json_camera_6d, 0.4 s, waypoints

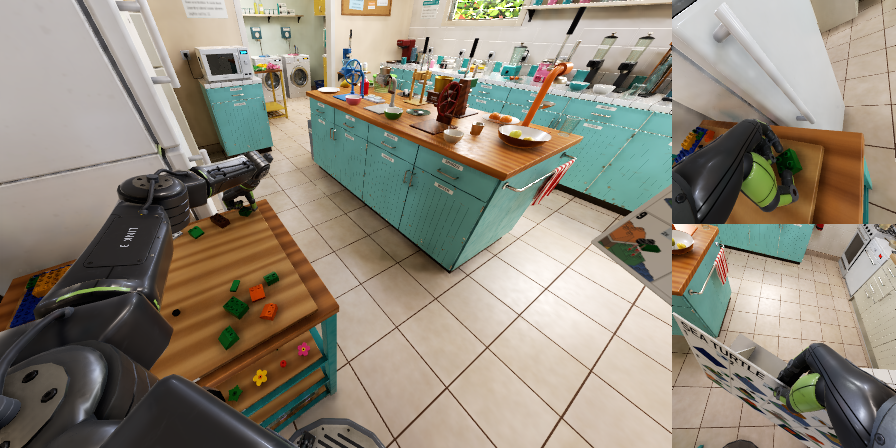R 641 -34 148, -35 53 77, 93 12 34, 0, tips 16 40 124, 21 53 126, 5 53 125, -13 51 121, -27 51 109. L -326 -49 802, 1 74 67, 97 17 -20, 15, tips 17 -25 106, 17 -69 108, 6 -43 74, -10 -40 66, -22 -39 59. Base. Head 24 41. Camera 1361, 0 -75 -66
{"right": {"position": [0.641, -0.034, 0.148], "rotation": [-0.092, -0.838, 0.539, 0.932, 0.118, 0.342], "gripper": 0.000, "thumb": [0.016, 0.040, 0.124], "index": [0.021, 0.053, 0.126], "middle": [0.005, 0.053, 0.125], "ring": [-0.013, 0.051, 0.121], "little": [-0.027, 0.051, 0.109]}, "left": {"position": [-0.326, -0.049, 0.802], "rotation": [0.260, -0.648, 0.716, 0.966, 0.166, -0.200], "gripper": 0.015, "thumb": [0.017, -0.025, 0.106], "index": [0.017, -0.069, 0.108], "middle": [0.006, -0.043, 0.074], "ring": [-0.010, -0.040, 0.066], "little": [-0.022, -0.039, 0.059]}, "base": [0.000, 0.000, 0.000], "head": [0.410, 0.721]}

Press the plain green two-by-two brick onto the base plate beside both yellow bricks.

{"right": {"position": [0.641, -0.035, 0.147], "rotation": [-0.092, -0.838, 0.539, 0.932, 0.118, 0.342], "gripper": 0.000, "thumb": [0.018, 0.061, 0.115], "index": [0.020, 0.038, 0.119], "middle": [0.005, 0.052, 0.124], "ring": [-0.012, 0.048, 0.119], "little": [-0.027, 0.051, 0.109]}, "left": {"position": [-0.327, -0.049, 0.802], "rotation": [0.260, -0.648, 0.716, 0.966, 0.166, -0.200], "gripper": 0.007, "thumb": [0.017, -0.030, 0.106], "index": [0.018, -0.061, 0.108], "middle": [0.006, -0.043, 0.074], "ring": [-0.010, -0.040, 0.066], "little": [-0.021, -0.039, 0.059]}, "base": [0.000, 0.000, 0.000], "head": [0.410, 0.721]}
